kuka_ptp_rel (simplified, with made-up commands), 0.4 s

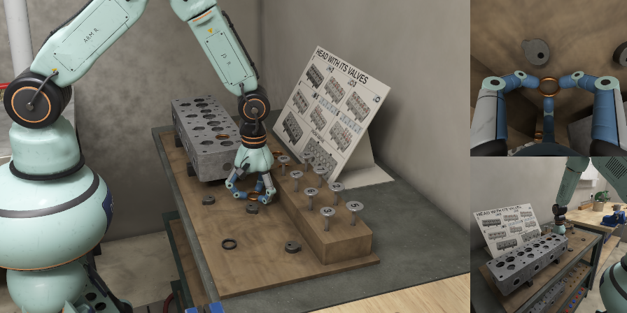R joints 12 38 111 3 27 -127, 449 -94 14, -1 0 -100, -39 92 1, 34, tips 0 -24 133, 22 13 132, -22 13 132. Torso joints 313. Base. Camera 147 -1128 681, 21 86 -45, 97 -26 -4

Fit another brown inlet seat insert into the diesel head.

PTP_REL {A1 -0.03, A2 0.00, A3 -0.12, A4 -0.01, A5 0.12, A6 0.04}
GRIP(17.1)
SET_thumb({thumb_x 0.0, thumb_y 0.0, thumb_z -1.7})
SET_index({index_x -3.0, index_y -1.1, index_z -2.9})
SET_middle({middle_x 3.5, middle_y -1.7, middle_z -2.7})
